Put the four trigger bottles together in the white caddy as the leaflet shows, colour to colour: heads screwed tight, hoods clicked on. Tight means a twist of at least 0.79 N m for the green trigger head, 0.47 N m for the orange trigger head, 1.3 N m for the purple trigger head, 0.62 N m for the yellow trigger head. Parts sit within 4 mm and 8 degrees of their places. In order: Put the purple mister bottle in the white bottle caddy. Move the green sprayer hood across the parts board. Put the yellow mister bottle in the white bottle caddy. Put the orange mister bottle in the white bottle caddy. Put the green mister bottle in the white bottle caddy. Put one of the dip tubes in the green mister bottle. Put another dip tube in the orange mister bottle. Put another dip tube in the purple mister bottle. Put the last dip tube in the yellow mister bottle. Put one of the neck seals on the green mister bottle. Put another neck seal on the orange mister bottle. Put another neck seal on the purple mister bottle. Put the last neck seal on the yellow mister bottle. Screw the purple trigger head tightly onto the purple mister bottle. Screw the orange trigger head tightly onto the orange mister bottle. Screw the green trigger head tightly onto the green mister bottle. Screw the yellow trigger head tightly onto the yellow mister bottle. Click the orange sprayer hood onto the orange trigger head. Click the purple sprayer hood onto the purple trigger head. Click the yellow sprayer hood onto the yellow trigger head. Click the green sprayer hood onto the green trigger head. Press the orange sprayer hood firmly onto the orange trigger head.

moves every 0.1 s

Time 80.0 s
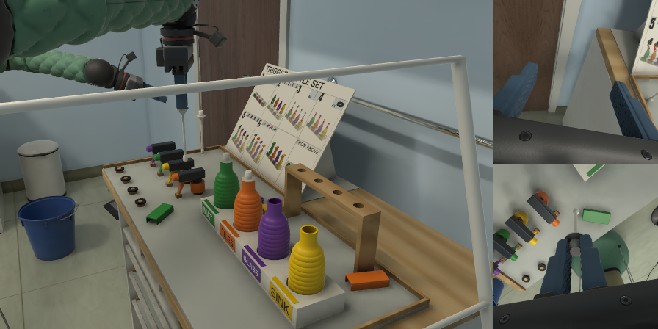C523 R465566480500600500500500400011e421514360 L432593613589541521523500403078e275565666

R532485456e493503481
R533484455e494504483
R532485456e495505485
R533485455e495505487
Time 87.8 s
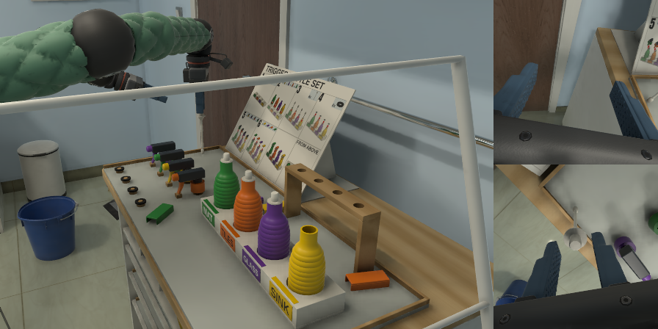C523 R465595572500600500500500400034e431529449 L432593613589541521523500403078e275565666

R499509499
hold
hold
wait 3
R499497499
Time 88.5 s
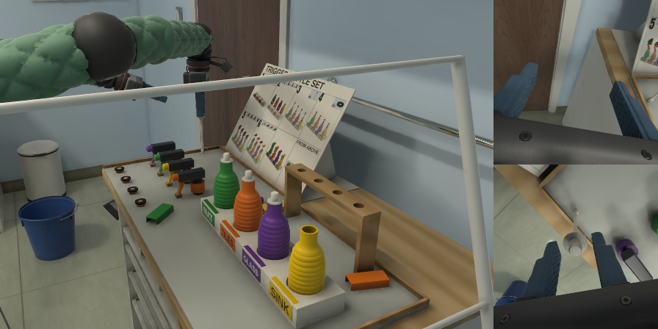C523 R465596572500600500500500400034e432530449 L432593613589541521523500403078e275565666

hold
hold
hold
R499499499500500499466
hold
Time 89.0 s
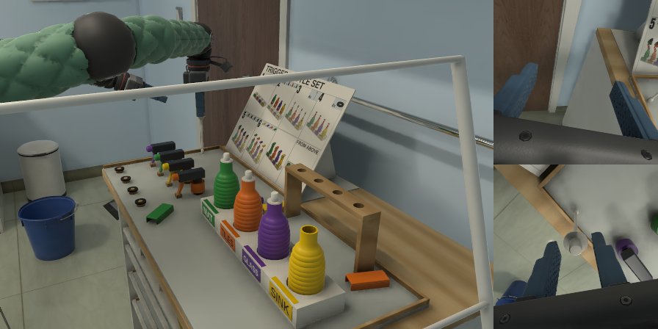C523 R465596572500600500500500400034e432530449 L432593613589541521523500403078e275565666

hold
hold
hold
hold
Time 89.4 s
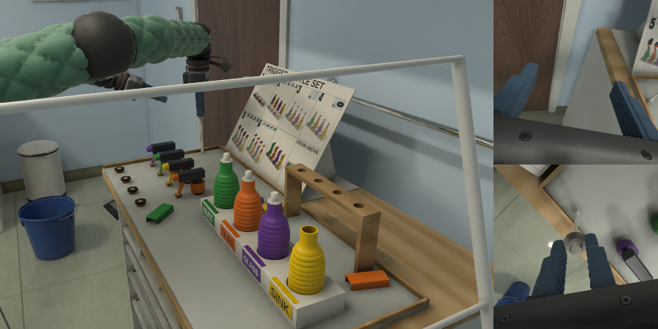C523 R465596572500600500500500400013e432530449 L432593613589541521523500403078e275565666

hold
hold
R499496498
R500486495
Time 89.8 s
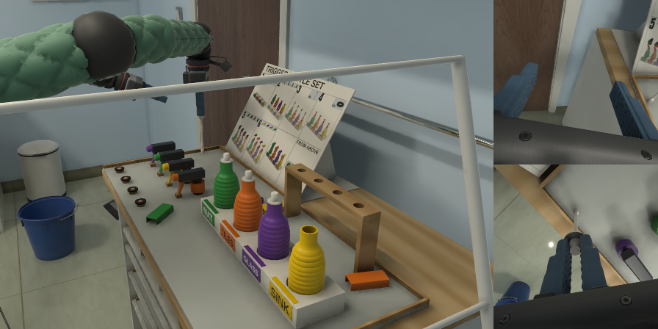C523 R465595572500600500500500400011e431530449 L432593613589541521523500403078e275565666

R502476489
R507473474
R512476459
R516479449
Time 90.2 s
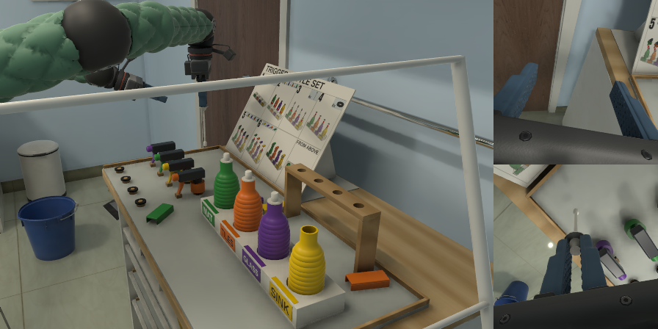C523 R468585559501600500500500400011e432524439 L432593613589541521523500403078e275565666

R517482447500500501500
R516484448
R516484448
R516484448
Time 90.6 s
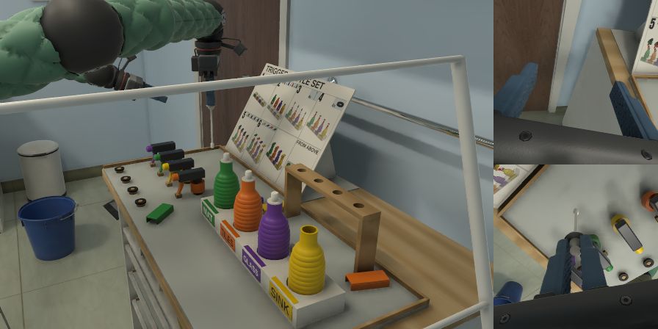C523 R475579538500600500500500400011e434521419 L432593613589541521523500403078e275565666

R516484448e500496464
R517483446e499496463
R516484447e498498465
R516484447
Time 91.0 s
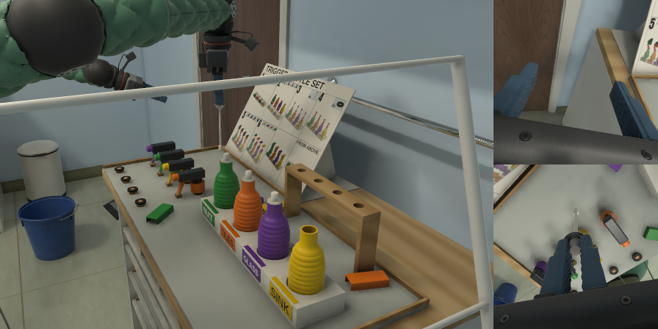C523 R482573515500600500500500400011e433518400 L432593613589541521523500403078e275565666

R517484447
R517483447
R517484447
R516484448
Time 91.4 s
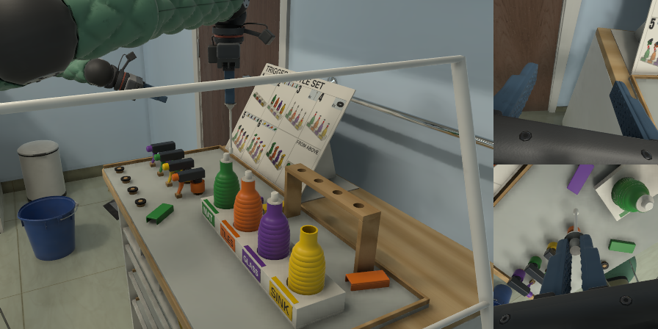C523 R489567493500600500500500400011e430517383 L432593613589541521523500403078e274565666

R516484448
R516483447e492499472
R517484447e492499474
R517483446e492501475
